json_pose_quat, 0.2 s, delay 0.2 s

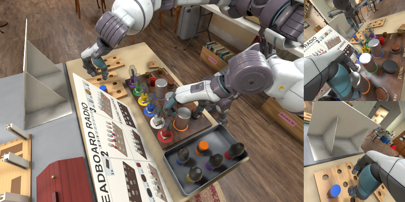R 979 40 110, 0 0 -100, 69 -73 0, 42, tips 21 27 153, 30 89 155, 6 89 155. L 701 358 111, -1 1 -100, -88 47 1, 60, tips 21 -17 153, 31 -98 154, 5 -98 154. Camera 921 612 562, -21 -59 -78, -95 33 1
{"right": {"position": [0.979, 0.040, 0.110], "rotation": [0.001, 0.929, 0.369, -0.003], "gripper": 0.042, "thumb": [0.021, 0.027, 0.153], "index": [0.030, 0.089, 0.155], "middle": [0.006, 0.089, 0.155]}, "left": {"position": [0.701, 0.358, 0.111], "rotation": [0.002, 0.516, -0.857, -0.007], "gripper": 0.060, "thumb": [0.021, -0.017, 0.153], "index": [0.031, -0.098, 0.154], "middle": [0.005, -0.098, 0.154]}}

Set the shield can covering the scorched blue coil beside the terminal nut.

{"left": {"position": [0.708, 0.300, 0.141], "rotation": [0.002, 0.502, -0.865, -0.005], "gripper": 0.063, "thumb": [0.021, -0.016, 0.153], "index": [0.030, -0.100, 0.154], "middle": [0.006, -0.100, 0.154]}}
